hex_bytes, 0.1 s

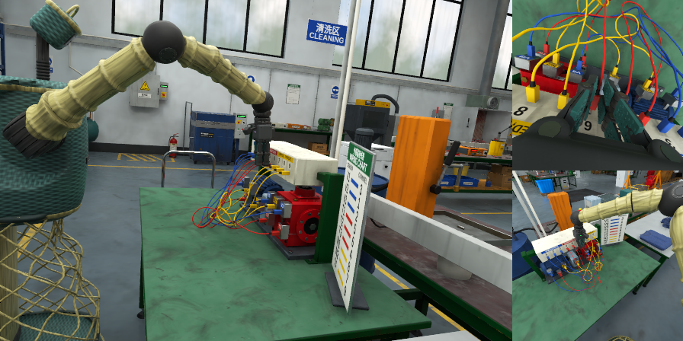R 45 228 1432, 9 100 3, -31 0 95, 13. Base. Camera 533, 2 18 98, 100 -10 0

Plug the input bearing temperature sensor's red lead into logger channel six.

7E17FE807800800800FF9800800800
